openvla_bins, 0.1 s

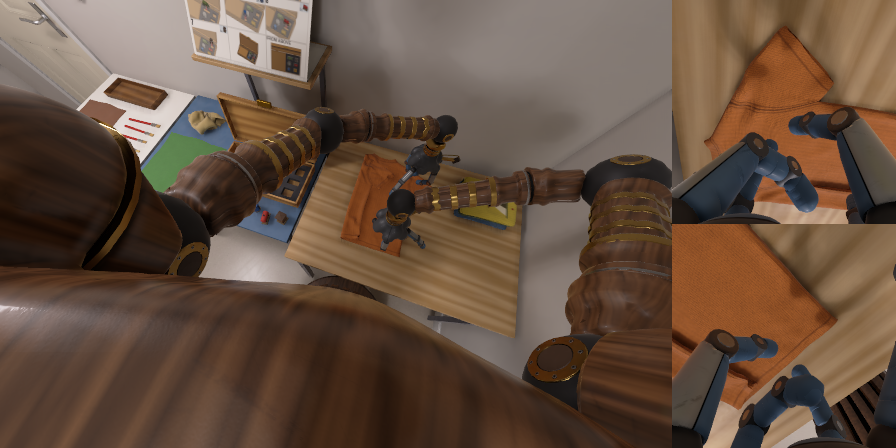R 201 47 895, 6 37 93, -34 88 -33, 31, tips 0 -24 176, 140 0 161, 0 27 179, 26 0 113. L 346 -202 982, 0 37 93, 61 74 -29, 26, tips 0 21 176, -26 0 114, 0 -24 179, -140 0 160. Base. Head 18 69. Camera 933, 0 -36 -93

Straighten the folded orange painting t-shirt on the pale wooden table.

128 128 128 128 128 128 40 128 128 128 128 128 128 128 128 128 128 128 128 128 128 128 129 128 129 34 128 128 128 128 128 128 128 128 128 128 128 128 128 128 128 128 128
